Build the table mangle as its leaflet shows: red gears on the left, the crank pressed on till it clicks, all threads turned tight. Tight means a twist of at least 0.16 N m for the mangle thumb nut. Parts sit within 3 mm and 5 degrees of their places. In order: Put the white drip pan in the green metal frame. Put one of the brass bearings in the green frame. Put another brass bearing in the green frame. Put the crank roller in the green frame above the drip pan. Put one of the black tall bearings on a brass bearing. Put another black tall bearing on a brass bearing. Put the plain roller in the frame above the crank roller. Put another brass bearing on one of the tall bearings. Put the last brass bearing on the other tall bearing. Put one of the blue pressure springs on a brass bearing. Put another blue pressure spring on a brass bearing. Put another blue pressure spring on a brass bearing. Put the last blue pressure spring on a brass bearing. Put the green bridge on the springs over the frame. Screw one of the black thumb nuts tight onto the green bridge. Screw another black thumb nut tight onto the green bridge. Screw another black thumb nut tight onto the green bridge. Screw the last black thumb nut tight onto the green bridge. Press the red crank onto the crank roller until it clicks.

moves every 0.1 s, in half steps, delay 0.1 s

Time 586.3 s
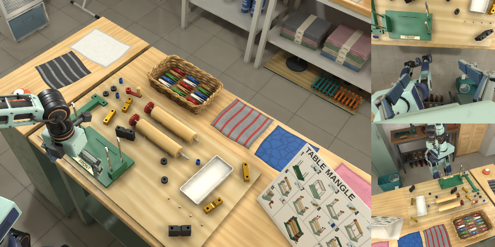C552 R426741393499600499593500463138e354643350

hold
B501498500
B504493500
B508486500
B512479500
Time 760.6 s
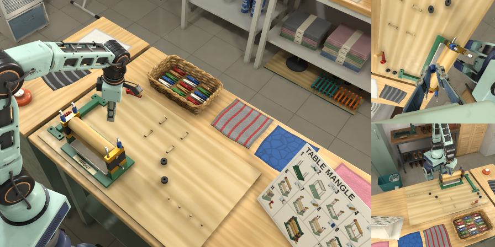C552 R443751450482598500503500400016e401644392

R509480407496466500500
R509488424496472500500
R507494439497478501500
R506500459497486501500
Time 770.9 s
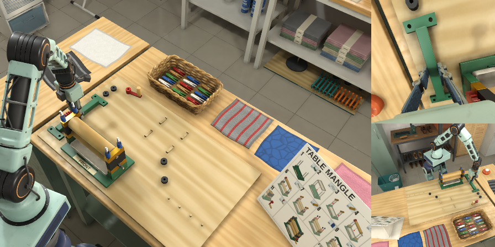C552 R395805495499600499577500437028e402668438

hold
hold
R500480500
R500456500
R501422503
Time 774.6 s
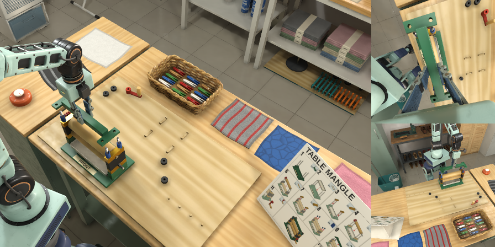C552 R421749449499600498564502576027e384641379

R506502494
R506502494
R504502493
R504502493
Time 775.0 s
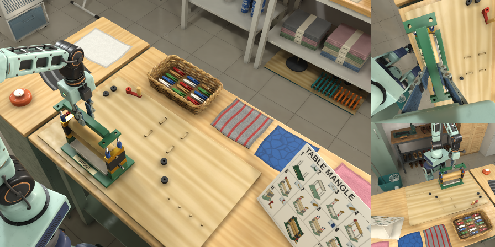C552 R422751447499600498564502576027e385641379

R506502494
R505502496
R502502497
R501504498
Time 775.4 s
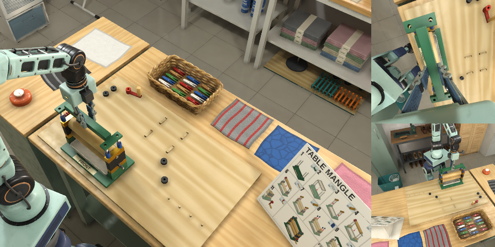C552 R423752447499600499564502576027e385641380

R501506498
R500506500
R498504499
R498504499
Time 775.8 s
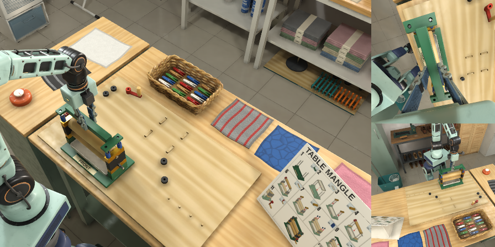C552 R423755446499600498564502576027e386641380

R500504500502500501500
R500506500
R500506500
R498506499
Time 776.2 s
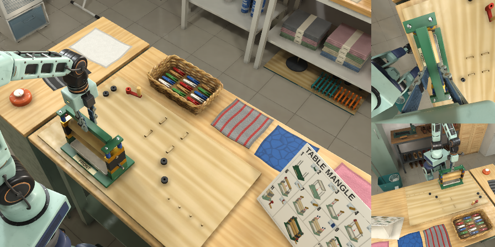C552 R423757446499600499565502576027e387641382

R498504499
R500504500
R500504500
R500504500
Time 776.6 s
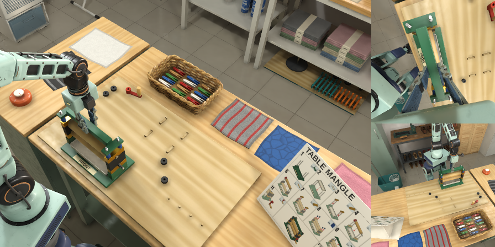C552 R423759446499600499564502576027e388641382

R500502500
hold
R500494500
hold
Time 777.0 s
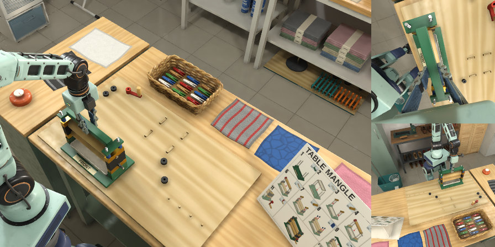C552 R423760446499600499565502576027e388641383

hold
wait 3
R500500500500500500512
hold
hold
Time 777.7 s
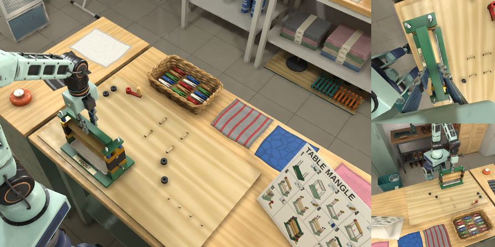C552 R423760447499600499564501576032e388641383

hold
R499500497
hold
hold
